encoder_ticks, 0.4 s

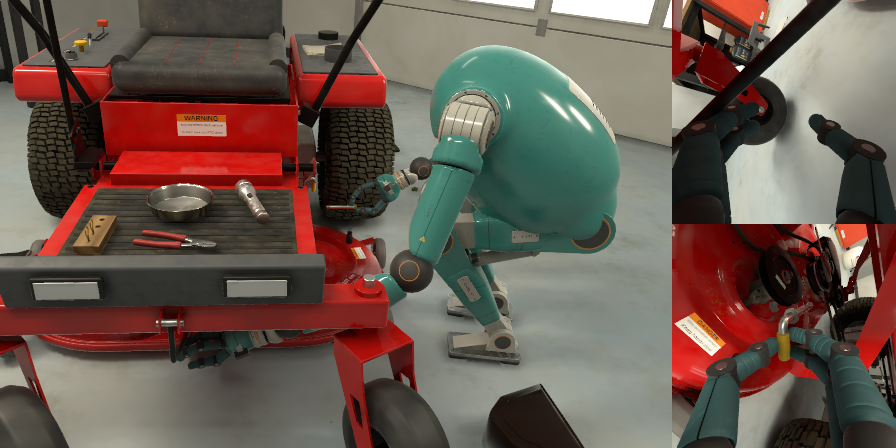R joints 5 15 -5 131 14 -29 15, 431 -188 275, 81 27 -53, 59 -24 77, 8, tips 0 -13 145, 12 12 146, -12 12 146. L joints 51 36 3 57 -76 -15 140, 702 524 195, 88 35 -32, -11 -49 -86, 55, tips 0 37 145, 12 -35 147, -12 -36 147. Torso joints 7. Base. Camera 248 1506 1086, 13 -88 -46, -98 -17 5
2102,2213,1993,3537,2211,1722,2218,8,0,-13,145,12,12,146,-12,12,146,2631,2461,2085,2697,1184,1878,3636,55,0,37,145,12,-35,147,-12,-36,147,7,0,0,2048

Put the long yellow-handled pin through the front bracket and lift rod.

2102,2214,1993,3537,2211,1723,2218,0,0,10,133,12,-8,136,-12,-8,136,2645,2455,2079,2691,1191,1876,3618,56,0,37,145,12,-38,147,-12,-36,147,7,0,0,2056
